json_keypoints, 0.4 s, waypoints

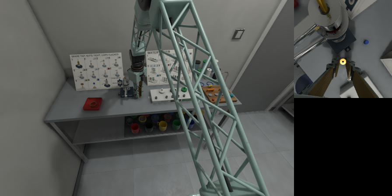R 850 186 27, 0 0 -100, 72 -70 0, 25. Camera 62 201 737, 72 -8 -69, -10 -99 0
{"arm": {"points": [849.8, 185.4, 146.5, 833.7, 201.5, 26.6, 866.0, 170.1, 26.5]}}

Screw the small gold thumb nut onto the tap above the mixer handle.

{"arm": {"points": [851.2, 189.5, 200.8, 843.4, 195.8, 80.8, 859.5, 183.1, 80.8]}}
